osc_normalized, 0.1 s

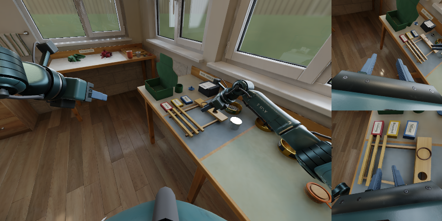R 630 -213 915, 39 47 -79, 77 -64 0, 29. L 445 230 1108, 73 -14 -67, -18 -98 0, 56. Base. Head 0 39. Camera 115 0 1317, 78 0 -63, 0 -100 0

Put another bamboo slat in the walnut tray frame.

[0.025, 0.068, -0.014, 0.001, 0.000, -0.093, 0.47, 0.000, 0.000, 0.000, 0.000, 0.000, 0.000, -0.01, 0.000, 0.000, 0.000, 0.000, 0.000]
